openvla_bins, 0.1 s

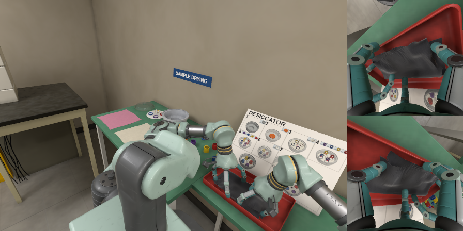R 304 334 661, -23 74 64, -61 -62 49, 88, tips 0 -53 146, 43 26 147, -45 26 147. L 238 294 731, 17 96 21, -63 -6 78, 120, tips 0 68 146, 59 -34 147, -58 -34 146. Base. Camera 616, 3 -90 -44

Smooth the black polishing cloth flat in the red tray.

128 128 128 128 128 128 162 128 128 128 128 128 128 128 128 128 128 128 128 128 128 128 216 128 128 128 128 128 128 128 128 128 128 128 128
